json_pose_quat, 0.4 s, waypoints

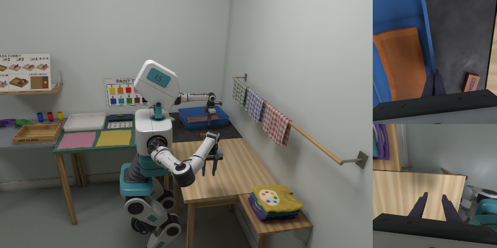R 330 -271 132, 1 14 -99, -100 9 0, 47. L 550 515 54, 0 10 -99, 10 -99 -10, 3. Base. Camera -34 -1416 1024, 18 88 -44, 98 -18 2
{"right": {"position": [0.330, -0.271, 0.132], "rotation": [0.051, -0.673, 0.737, 0.046], "gripper": 0.047}, "left": {"position": [0.550, 0.515, 0.054], "rotation": [0.051, -0.997, -0.049, -0.001], "gripper": 0.003}, "base": [0.000, 0.000, 0.000]}

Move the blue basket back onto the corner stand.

{"left": {"position": [0.550, 0.515, 0.050], "rotation": [0.055, -0.997, -0.049, 0.002], "gripper": 0.000}}
